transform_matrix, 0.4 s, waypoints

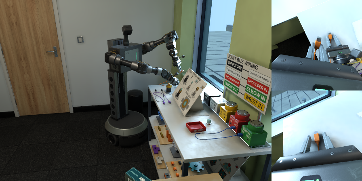R 679 184 816, 71 46 -53, 54 -84 0, 40. L 595 257 945, 42 9 -90, 21 -98 1, 16. Base. Camera 1694 -1616 1601, -63 68 -38, 74 68 -2
right matrix: 0.446 0.544 0.711 0.679 0.290 -0.839 0.460 0.184 0.847 0.001 -0.532 0.816; gripper: 0.040
left matrix: 0.881 0.214 0.423 0.595 0.196 -0.977 0.088 0.257 0.432 0.005 -0.902 0.945; gripper: 0.016
base: 0.000 0.000 0.000

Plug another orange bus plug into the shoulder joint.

right matrix: 0.446 0.544 0.711 0.679 0.289 -0.839 0.460 0.184 0.847 0.000 -0.532 0.816; gripper: 0.000
left gripper: 0.000
